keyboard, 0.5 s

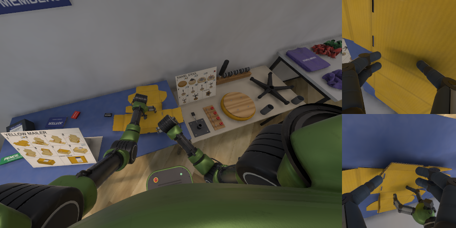R -49 800 335, -39 91 15, -82 -27 -50, 61, tips 0 -40 138, 12 38 139, -12 39 139. L -169 867 496, 37 90 24, -86 43 -26, 69, tips 0 43 143, 12 -42 144, -12 -42 144. Base. Camera 903, 0 87 49, 100 0 0

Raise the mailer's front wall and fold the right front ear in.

R> d2 f23 w7 i16 q21 l19 z7 thumb 0 -2 3 index 0 3 4 middle 0 3 4 L> z6
